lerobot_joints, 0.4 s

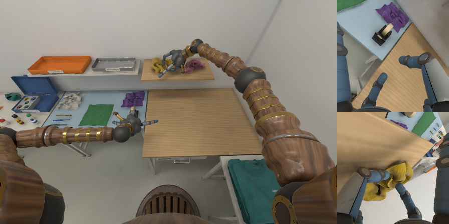R joints 17 82 -88 44 122 -52 -58, 984 19 1181, 27 70 -66, 23 62 75, 28, tips 0 -25 177, 141 0 162, 0 23 177, -145 0 159. L joints 65 73 -128 136 4 -78 -86, 587 226 1009, 71 3 -71, 70 2 71, 49, tips 0 34 179, 144 0 160, 0 -34 179, -146 0 157. Torso joints 493. Base. Head 0 52. Camera 114 2 1730, 61 0 -79, 0 -100 0
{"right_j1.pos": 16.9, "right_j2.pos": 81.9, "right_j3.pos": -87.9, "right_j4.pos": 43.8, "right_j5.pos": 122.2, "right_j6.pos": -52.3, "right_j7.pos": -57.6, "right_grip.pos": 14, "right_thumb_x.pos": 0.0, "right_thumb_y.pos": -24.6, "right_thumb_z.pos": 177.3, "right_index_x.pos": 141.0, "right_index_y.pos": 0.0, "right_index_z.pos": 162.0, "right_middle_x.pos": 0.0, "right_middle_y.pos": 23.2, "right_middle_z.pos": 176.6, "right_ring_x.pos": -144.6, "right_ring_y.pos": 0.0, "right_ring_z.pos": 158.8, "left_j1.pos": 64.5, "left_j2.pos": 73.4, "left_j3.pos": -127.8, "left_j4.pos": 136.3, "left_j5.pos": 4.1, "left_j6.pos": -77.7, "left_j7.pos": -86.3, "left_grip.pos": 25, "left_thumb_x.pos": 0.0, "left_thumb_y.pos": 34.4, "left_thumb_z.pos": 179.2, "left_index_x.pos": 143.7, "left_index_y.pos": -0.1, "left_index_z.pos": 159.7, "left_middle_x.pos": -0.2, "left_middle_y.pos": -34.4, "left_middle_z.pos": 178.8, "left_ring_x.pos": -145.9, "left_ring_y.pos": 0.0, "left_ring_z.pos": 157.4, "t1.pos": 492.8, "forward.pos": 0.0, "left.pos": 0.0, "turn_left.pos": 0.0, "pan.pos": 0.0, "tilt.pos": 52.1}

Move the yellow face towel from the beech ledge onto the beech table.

{"right_j1.pos": 16.2, "right_j2.pos": 82.9, "right_j3.pos": -89.9, "right_j4.pos": 42.8, "right_j5.pos": 123.2, "right_j6.pos": -52.6, "right_j7.pos": -57.1, "right_grip.pos": 12, "right_thumb_x.pos": 0.0, "right_thumb_y.pos": -22.5, "right_thumb_z.pos": 178.9, "right_index_x.pos": 146.1, "right_index_y.pos": 0.0, "right_index_z.pos": 157.2, "right_middle_x.pos": 0.0, "right_middle_y.pos": 21.6, "right_middle_z.pos": 178.7, "right_ring_x.pos": -145.7, "right_ring_y.pos": 0.0, "right_ring_z.pos": 157.6, "left_j1.pos": 64.5, "left_j2.pos": 73.3, "left_j3.pos": -127.8, "left_j4.pos": 136.2, "left_j5.pos": 4.0, "left_j6.pos": -77.7, "left_j7.pos": -86.3, "left_grip.pos": 25, "left_thumb_x.pos": 0.0, "left_thumb_y.pos": 34.5, "left_thumb_z.pos": 179.2, "left_index_x.pos": 146.6, "left_index_y.pos": -0.2, "left_index_z.pos": 156.8, "left_middle_x.pos": -0.2, "left_middle_y.pos": -34.5, "left_middle_z.pos": 178.7, "left_ring_x.pos": -145.5, "left_ring_y.pos": 0.0, "left_ring_z.pos": 157.6, "t1.pos": 493.7, "forward.pos": 0.1, "left.pos": 0.0, "turn_left.pos": 0.0, "pan.pos": 0.0, "tilt.pos": 52.1}
